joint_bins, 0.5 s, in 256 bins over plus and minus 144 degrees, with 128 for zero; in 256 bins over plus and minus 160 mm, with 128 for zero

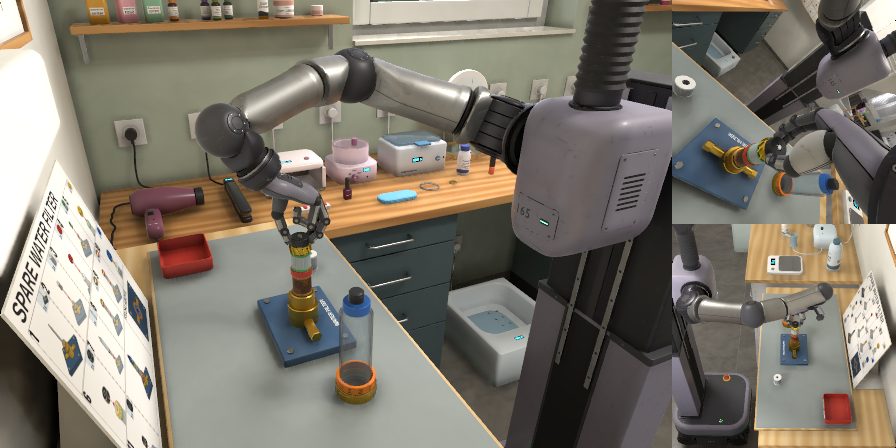R joints 113 30 63 73 -40 -109 -133, 463 -127 186, 0 0 -100, -99 14 0, 21, tips 12 23 104, 20 55 105, 6 57 105, -8 36 46. Torso joints 790. Base. Camera 652 501 533, -33 -83 -45, -93 37 -1

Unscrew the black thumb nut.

129 132 126 130 133 136 142 80 126 105 136 129 139 131 129 140 132 128 128 128 128 128 128 128
